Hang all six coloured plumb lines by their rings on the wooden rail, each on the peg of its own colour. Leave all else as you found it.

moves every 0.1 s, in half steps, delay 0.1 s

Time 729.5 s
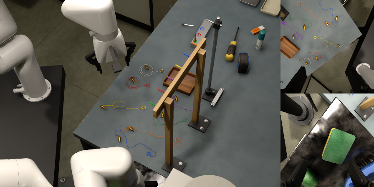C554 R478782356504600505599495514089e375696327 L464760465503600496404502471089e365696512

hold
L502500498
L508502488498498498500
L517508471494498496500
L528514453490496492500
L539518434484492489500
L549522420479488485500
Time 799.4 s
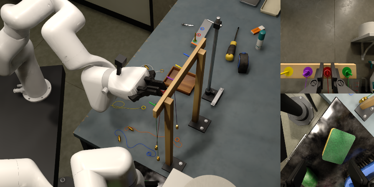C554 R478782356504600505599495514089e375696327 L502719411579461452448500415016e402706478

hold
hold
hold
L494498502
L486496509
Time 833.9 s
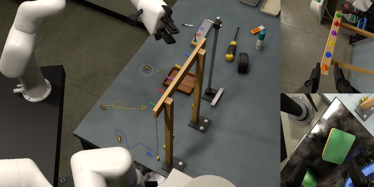C554 R478782356504600505599495514089e375696327 L513719460545501411472595487031e417712502

hold
hold
hold
hold
hold
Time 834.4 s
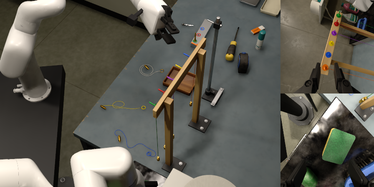C554 R478782356504600505599495514089e375696327 L513719460545501411472595487031e417712502

hold
hold
hold
hold
hold
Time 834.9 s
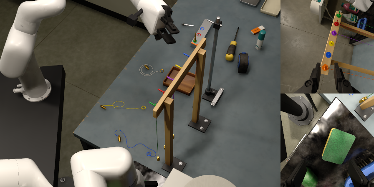C554 R478782356504600505599495514089e375696327 L513719460545501411472595487031e417712502

hold
hold
hold
hold
hold
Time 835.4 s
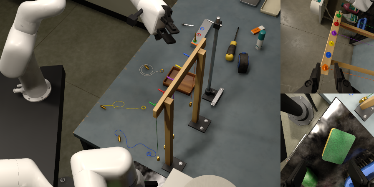C554 R478782356504600505599495514089e375696327 L513719460545501411472595487031e417712502

hold
hold
hold
hold
hold
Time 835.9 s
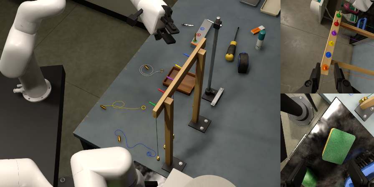C554 R478782356504600505599495514089e375696327 L513719460545501411472595487031e417712502

hold
hold
hold
hold
L500502500498500500500
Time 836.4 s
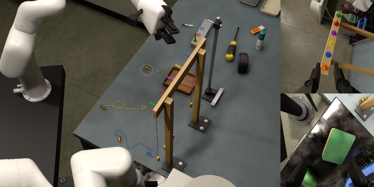C554 R478782356504600505599495514089e375696327 L513719460545501411472595487031e417712502

L504506500494498504500
L510516498486492513500
L518530493475486523500
L522550491465480533500
L522572491460476542500
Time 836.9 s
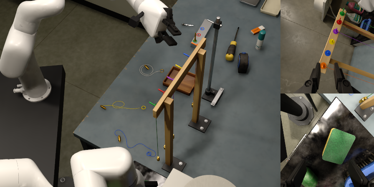C554 R478782356504600505599495514089e375696327 L515722460549496413465591477031e416711501

L516598493458470552500
L506630492458466562500e484488493
L488658492463464568500e482488493
L464680495469464573500e482488493
L436694497477464575500e482488489
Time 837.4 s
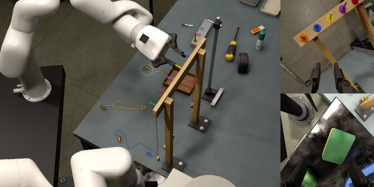C554 R478782356504600505599495514089e375696327 L518749458572498430442553438031e413709499

L412690500485466571500e480488489
L394682504491470568500e482488491
L392652508496476558500e484490493
L400622510500480548500e486492493
L422584507501486534500
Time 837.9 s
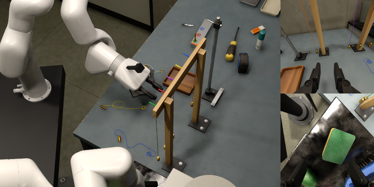C554 R478782356504600505599495514089e375696327 L496794458579536449443508418031e409707497

L454544506501492518500
hold
L498504500502500502500
hold
hold
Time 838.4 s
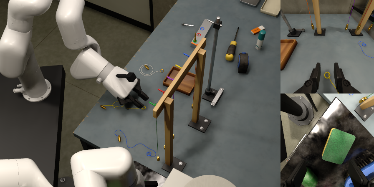C554 R478782356504600505599495514089e375696327 L485806460575548455448500414031e408706496

hold
hold
hold
L500500500
hold
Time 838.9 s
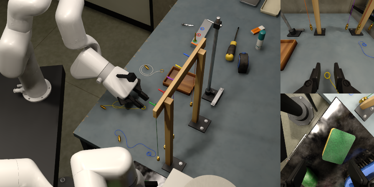C554 R478782356504600505599495514089e375696327 L486805460575549455448500414031e408706496

hold
hold
hold
hold
hold
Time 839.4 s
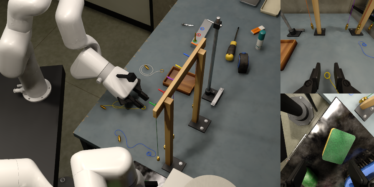C554 R478782356504600505599495514089e375696327 L486805459575548455448500414031e408706496

hold
hold
hold
hold
hold
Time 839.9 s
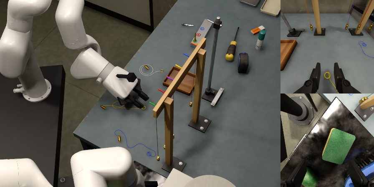C554 R478782356504600505599495514089e375696327 L486805459575549455448500414031e408706496

L500502500500500500492
L500512500
L500524502
L500528502
L500520500
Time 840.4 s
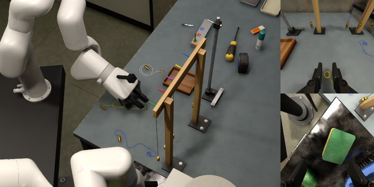C554 R478782356504600505599495514089e375696327 L486808460575549455448500414023e410707496

L500514500
L500510498500500500495
L500508500
L500506500
hold
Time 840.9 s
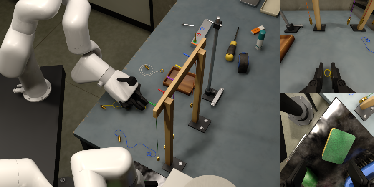C554 R478782356504600505599495514089e375696327 L486811460575549455448500414018e414710495

hold
hold
hold
hold
hold
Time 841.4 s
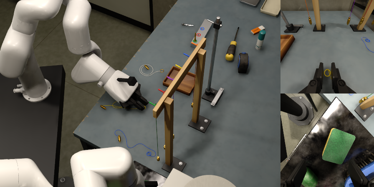C554 R478782356504600505599495514089e375696327 L486811460575548455448500414018e414710495

hold
hold
hold
hold
hold
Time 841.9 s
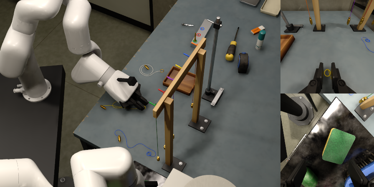C554 R478782356504600505599495514089e375696327 L486811460575548455448500414018e414710495

L500504500500500500494
hold
hold
hold
L500504502500500502495
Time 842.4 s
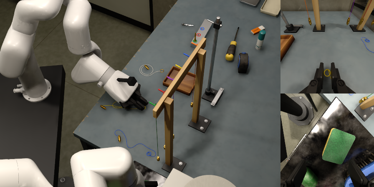C554 R478782356504600505599495514089e375696327 L486811460575548454448500415016e415711495

L500498502
L500490502
L498480500
L496472500
L494476500
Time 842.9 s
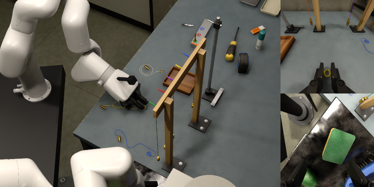C554 R478782356504600505599495514089e375696327 L486810460575548455448500415016e412709495

hold
hold
hold
hold
hold
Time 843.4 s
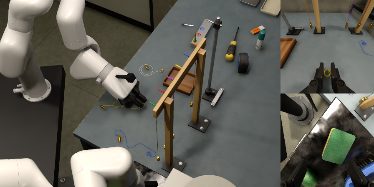C554 R478782356504600505599495514089e375696327 L485807460575549455448500414016e409706496

hold
hold
hold
hold
hold
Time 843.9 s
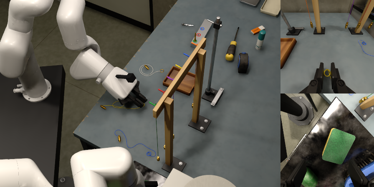C554 R478782356504600505599495514089e375696327 L485807460575549455448500415016e409706496

hold
hold
hold
hold
hold
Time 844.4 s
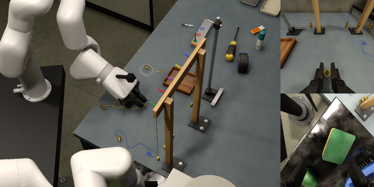C554 R478782356504600505599495514089e375696327 L485807460575549454448500415016e409706496

hold
hold
hold
hold
hold
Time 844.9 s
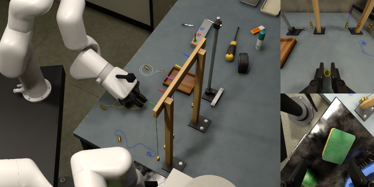C554 R478782356504600505599495514089e375696327 L485807460575549454448500415016e409706496

hold
hold
hold
hold
hold
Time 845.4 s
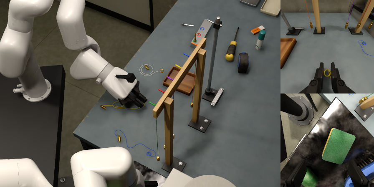C554 R478782356504600505599495514089e375696327 L485807460575549454448500415016e409706496

hold
hold
hold
hold
hold
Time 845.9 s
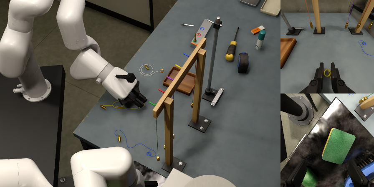C554 R478782356504600505599495514089e375696327 L485807460575549455448500415016e409706496

hold
hold
hold
hold
hold
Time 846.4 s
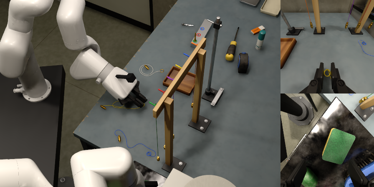C554 R478782356504600505599495514089e375696327 L485807460575549455448500415016e409706496

hold
hold
hold
hold
hold
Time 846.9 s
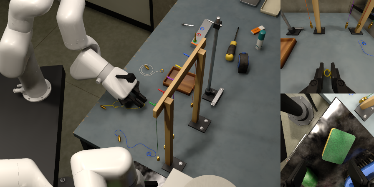C554 R478782356504600505599495514089e375696327 L485807460575549455448500415016e409706496

L492466500502504494500
L482434501504508488500
L468408501507510484500
L454410500507514482500
L446402502507516478500
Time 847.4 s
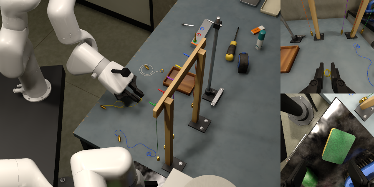C554 R478782356504600505599495514089e375696327 L481796460576545453445506417016e398701498

L442404504507516478500
L442402502507516478500
L442404500507516480500
L442402500507516478500
L442402502507516478500
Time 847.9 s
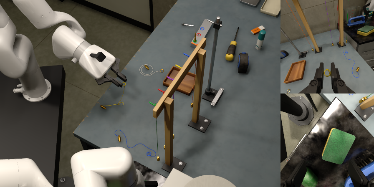C554 R478782356504600505599496514089e375696327 L467771460577533445437522425016e365695501

L442404502507516480500
L444404504509516480500
L442416502509516478500
L444430504509518478500
L450446502509518480500
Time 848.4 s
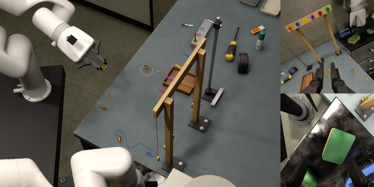C554 R478782356504600505599495514089e375696327 L452748461575522437435540436016e335704501

L462456504507516480500
L474462501507516478500
L488460502507516478500
L498462498507516478500
L502462498507516478500
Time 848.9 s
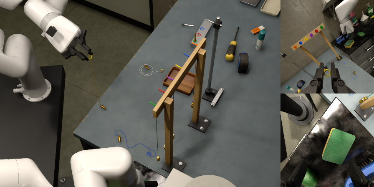C554 R478782356504600505599495514089e375696327 L443736461569512429436557448016e329707501

L510462496507516478500
L520458493507516478500
L530460489507516478500
L537462485507516478500
L547478482507516478500
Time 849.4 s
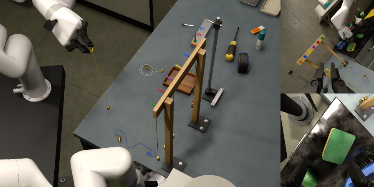C554 R478782356504600505599495514089e375696327 L447726460560505420442572461016e340702505

L555494478507514478500
L567502475507514476500
L575502471505514476500
L585504467505516478500
L591504462507516478500
